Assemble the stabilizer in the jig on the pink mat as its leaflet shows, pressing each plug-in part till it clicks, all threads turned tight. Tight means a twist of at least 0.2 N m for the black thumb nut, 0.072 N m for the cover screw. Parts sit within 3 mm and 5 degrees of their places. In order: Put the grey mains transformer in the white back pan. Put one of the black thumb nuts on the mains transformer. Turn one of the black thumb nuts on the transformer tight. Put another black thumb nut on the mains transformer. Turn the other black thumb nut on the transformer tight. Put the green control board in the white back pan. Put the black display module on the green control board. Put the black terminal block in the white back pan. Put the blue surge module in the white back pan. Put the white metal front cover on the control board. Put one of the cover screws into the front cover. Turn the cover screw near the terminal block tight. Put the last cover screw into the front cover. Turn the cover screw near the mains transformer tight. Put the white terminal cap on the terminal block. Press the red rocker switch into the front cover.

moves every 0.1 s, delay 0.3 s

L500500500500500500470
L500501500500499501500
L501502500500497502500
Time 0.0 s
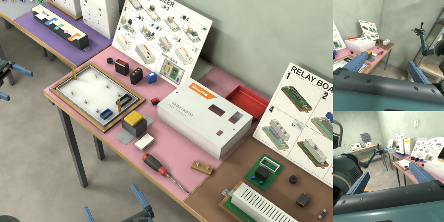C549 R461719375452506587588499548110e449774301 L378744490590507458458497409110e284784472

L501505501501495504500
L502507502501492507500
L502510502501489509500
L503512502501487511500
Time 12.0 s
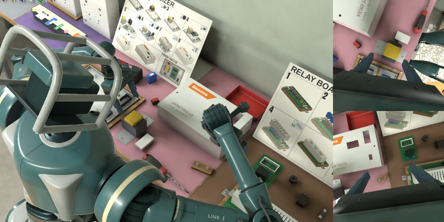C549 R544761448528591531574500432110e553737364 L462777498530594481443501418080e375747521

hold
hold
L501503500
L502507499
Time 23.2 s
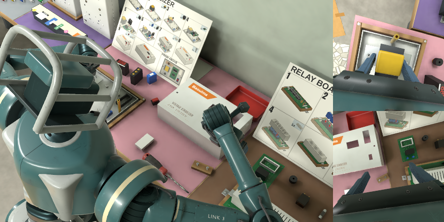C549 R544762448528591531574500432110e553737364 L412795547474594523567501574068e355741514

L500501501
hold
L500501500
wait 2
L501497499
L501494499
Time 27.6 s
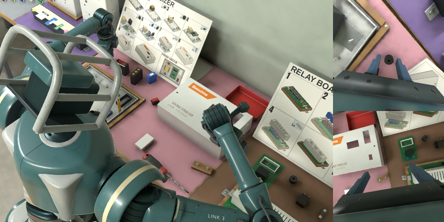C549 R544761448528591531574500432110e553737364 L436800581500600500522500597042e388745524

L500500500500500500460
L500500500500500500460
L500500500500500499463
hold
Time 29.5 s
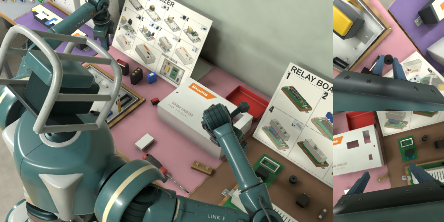C549 R545762448528591531574500432110e553737364 L434779578500600501515499599024e382739525

L485521472498484500500
L492528484499490500500
L498528494
L500522499
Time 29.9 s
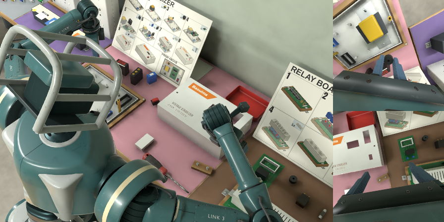C549 R544761448528591531574500432110e553737364 L425779563500600501485499599024e365740520

L500515500
L499507500
hold
L500500500
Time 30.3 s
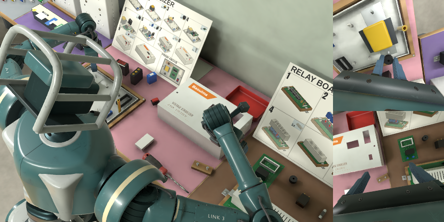C549 R545762448528591531574500432110e553737364 L423790558500600500477500597024e361742517

hold
hold
L500502500
L501504500
L501505500
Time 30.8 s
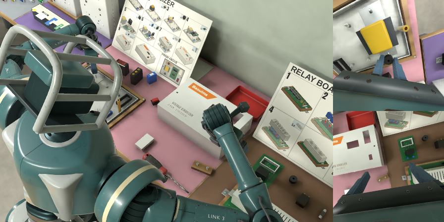C549 R544761448528591531574500432110e553737364 L423792558500600500477500597024e361742517

L500505500
L500506500
L500506500
L500506500
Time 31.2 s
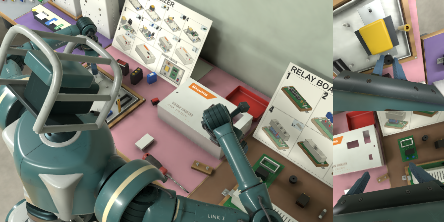C549 R544761448528591531574500432110e553737364 L424793558500600500477500597024e361743517

L500506500
L500504500
hold
hold
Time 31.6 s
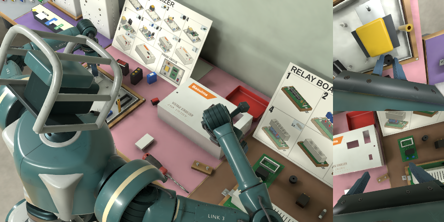C549 R544761448528591531574500432110e553737364 L424796558500600501477499597024e361743517

L500502500
L500504500
L500505500
L500505500500503500500
L500503500500521500500
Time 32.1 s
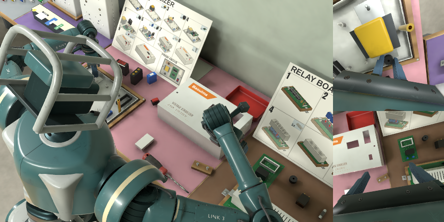C549 R545761448528591531574500432110e553737364 L424796558500600501477499597024e361744517

L500501499500541500500
L500501499500551500500
L500501499500553500500
L499501500501553500500
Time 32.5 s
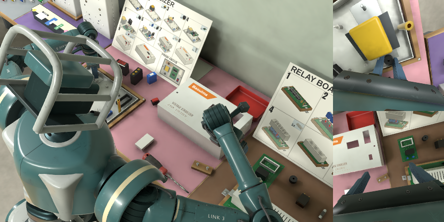C549 R545761448528591531574500432110e553737364 L424798559500600501489499599024e361744517

L499501500501553500500
L500501500501553501500
L500501499501553501500
L500501499501552500500
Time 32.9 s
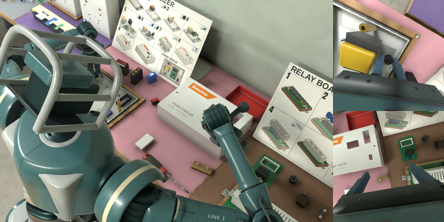C549 R544762448528591531574500432110e553737364 L424798559500600500553500585024e361743517

L500501499500553500500
L500502499500553500500
L500502499501552500500
L500502499501553501500
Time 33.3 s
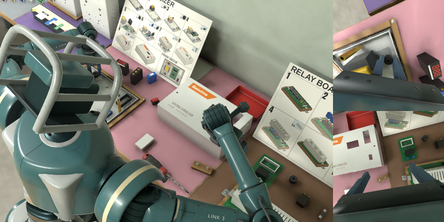C549 R545762448528591531574500432110e553737364 L424798559500600500599500514024e360741517

L500502499500553501500
L500502499500553501500
L500501499500552500500
L500502499501552500500
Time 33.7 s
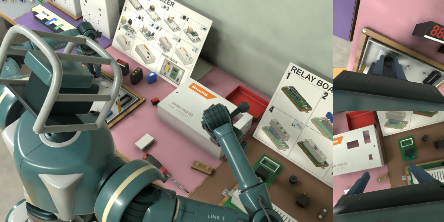C549 R544761448528591531574500432110e553737364 L424798559501600501580500440024e360740517

L500502499501553500500
L500501499501553501500
L500501499500552501500
L500501499500553500500
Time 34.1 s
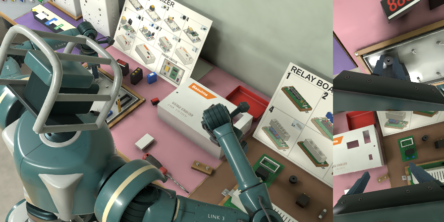C549 R544762448528591531574500432110e553737364 L424798559501600500515500401024e360740518

L500501499500553500500
L500502499501553500500
L500502499501552500500
L500502499500553501500
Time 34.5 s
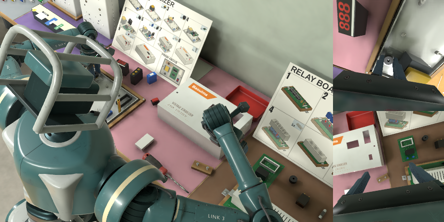C549 R545761448528591531574500432110e553737364 L424798559500600500441500419024e360739518

L500502499500549501500
L500501499500531501500
L500501499500512500500
hold
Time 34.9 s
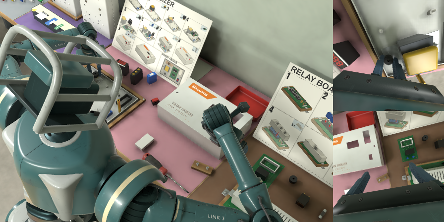C549 R544761448528591531574500432110e553737364 L424798559501600501404501474024e360738518

hold
hold
L500501499499499500510
L500501499499499500508
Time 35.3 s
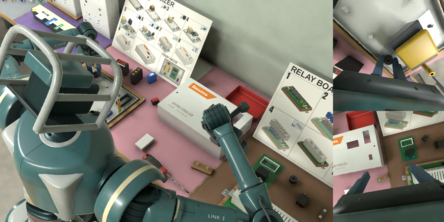C549 R544762448528591531574500432110e553737364 L424799559501600501401501512024e360738518

L500501501500500500500
L500500501
L500500500500496500500
L500500500500478500500
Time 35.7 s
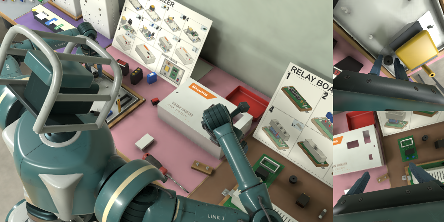C549 R544761448528591531574500432110e553737364 L423799558500600500401501511032e360738518

L500500500500459500500
L500500500499449500500
L500499500499448500500
L500500500499448500500
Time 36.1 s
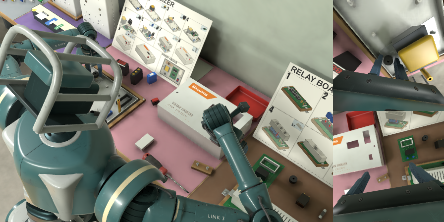C549 R544761448528591531574500432110e553737364 L423799558500600500401500490032e360738518

L500500500500447500500
L500500500500447500500
L500500500500447499500
L500500500499447499500
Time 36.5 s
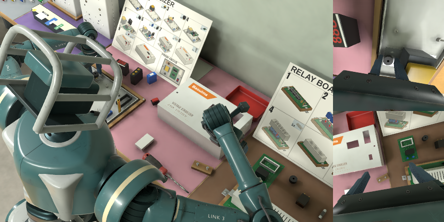C549 R544761448528591531574500432110e553737364 L423799558500600500429500430032e360739518

L500500500499447500500
L500500500499447500500
L500500500500447500500
L500500500500447500500
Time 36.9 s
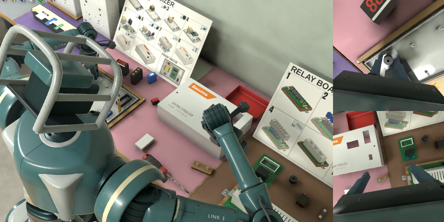C549 R544761448528591531574500432110e553737364 L423799558501600500498500400032e360740518

L500500500499447500500
L500500500499448500500
L500500500500448500500
L500500500500448500500
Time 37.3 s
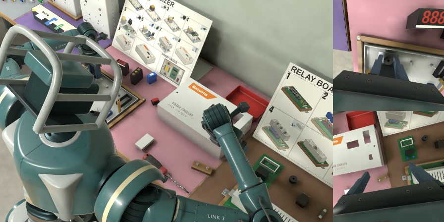C549 R544761448528591531574500432110e553737364 L423799558500600500576500435032e360741517

L500500500499447499500
L500500500499448499500
L500500500499447500500
L500500500499447500500e500500500
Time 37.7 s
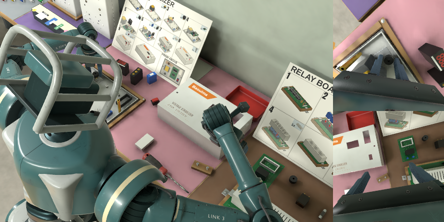C549 R544761448528591531574500432110e553737364 L423799558500600500600500507032e361742517

L500501500500448500500
L500500500500447500500
L500500500499448500500
L500500500499448500500
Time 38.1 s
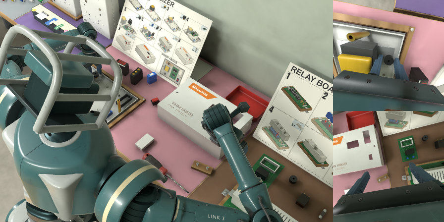C549 R545762448528591531574500432110e553737364 L423799558501600500566500575032e361743517

L500500500499451500500
L500500500500469500500
L500500500500488500468
hold
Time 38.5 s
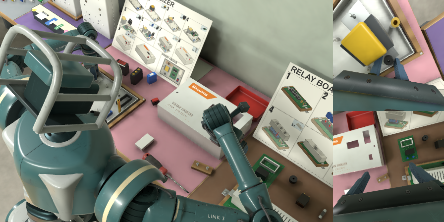C549 R544761448528591531574500432110e553737364 L423799558500600500495500600032e361744517

hold
hold
L500500500500504500500
L500500500500522500500
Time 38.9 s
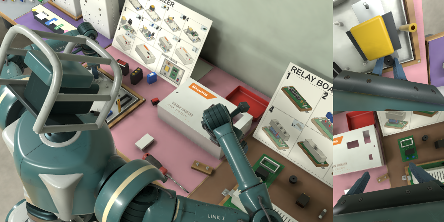C549 R544761448528591531574500432110e553737364 L423799558500600500476500597024e361745516

L500500500500541500500
L500500500501550500500
L500500499501553500500
L500500499501553500500
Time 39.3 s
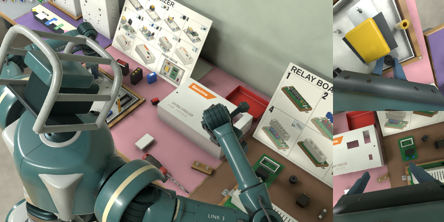C549 R544761448528591531574500432110e553737364 L423799558500600500498500600024e361745516

L500500499501553500500
L500500499501552500500
L500500499501553500500
L500500499501553500500
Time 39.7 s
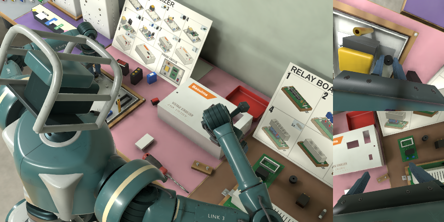C549 R545762448528591531574500432110e553737364 L423799559500600500568500573024e361743517

L500500499501553500500
L500500499501552500500
L500500499501553500500
L500500499501553500500
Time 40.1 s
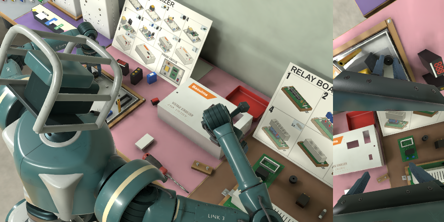C549 R545762448528591531574500432110e553737364 L424799559500600500599500514024e361742517

L499500499500553501500
L499500499500552501500
L499500499501552501500
L499500499501553500500
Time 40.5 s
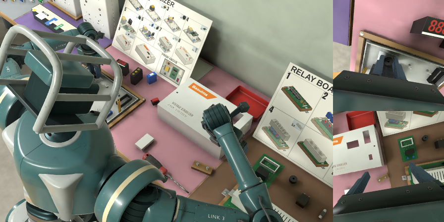C549 R544761448528591531574500432110e553737364 L424799559501600500574500433024e360741517

L499500499501553501500
L499499499501552501500
L499499499501552501500
L499499499501553501500
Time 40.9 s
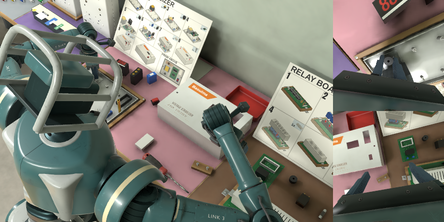C549 R545762448528591531574500432110e553737364 L424799559501600500515500401024e360740518

L499499500501552500500
L500499500500553500500
L500499500501553500500
L500499500501553500500
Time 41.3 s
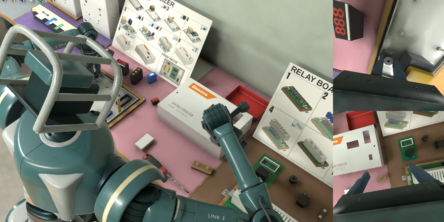C549 R545762448528591531574500432110e553737364 L424799558500600500442500419024e360739518

L499499500501548500500
L500499500501531500500
hold
L500499500500502500500
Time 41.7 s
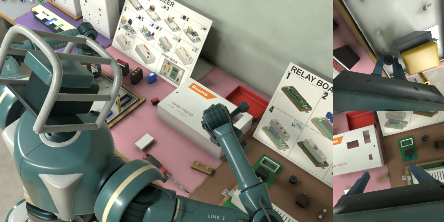C549 R544761448528591531574500432110e553737364 L424799558500600500400500493024e360738518

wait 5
L500498500
hold
hold
hold
L500498500500500500510
L500498500500500500508
hold
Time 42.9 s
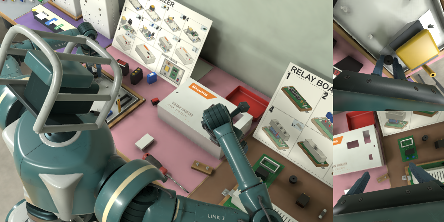C549 R544762448528591531574500432110e553737364 L424799558500600500401500511024e360738518

hold
L500501500500496500500
L500501499500478500500
L500500499500459500500
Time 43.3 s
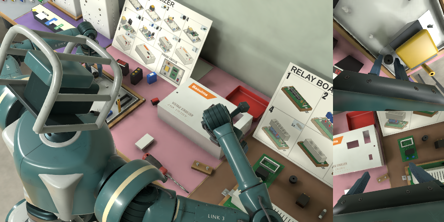C549 R544761448528591531574500432110e553737364 L424798559500600500401500511032e360738518

L500500500499450500500
L500500500499449500500
L500501500499447500500
L500500500500447500500
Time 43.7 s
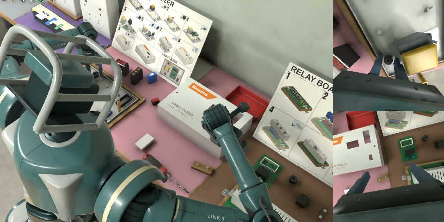C549 R544762448528591531574500432110e553737364 L424798558500600500404500471032e360738518

L500500500500447499500
L500500500500448499500
L499500500499447500500
L500500500499447500500
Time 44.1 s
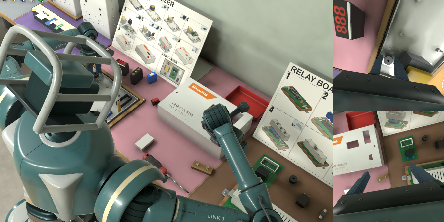C549 R544762448528591531574500432110e553737364 L424799558500600500452500412032e360739518

L500500500499447500500
L500500500500448500500
L500500500500448500500e499498500
L500500500499448499500
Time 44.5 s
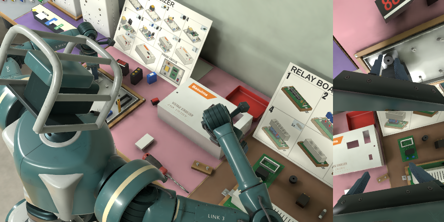C549 R545761448528591531574500432110e553737364 L424799558500600500528500404032e360740518

L500500500499448499500
L500500500499447500500
L500500500499447500500
L500500500500447500500
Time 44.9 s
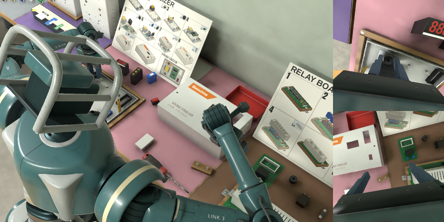C549 R545761448528591531574500432110e553737364 L423799558501600500587499451032e360740518

L500500500500448500500
L500500500499448500500
L500500500499448500500
L500500500499447500500
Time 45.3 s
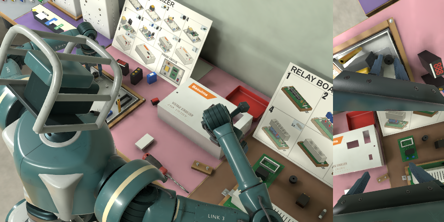C549 R544761448528591531574500432110e553737364 L423799558500600500596500527032e360742517

L500500500500448500500
L500500500500448500500
L500500500499447499500
L500500500499451499500
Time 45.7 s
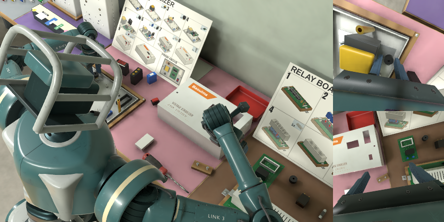C549 R544761448528591531574500432110e553737364 L423799558500600500550500586032e361743517

L500500500500469500500
L500500500500488500468
hold
hold
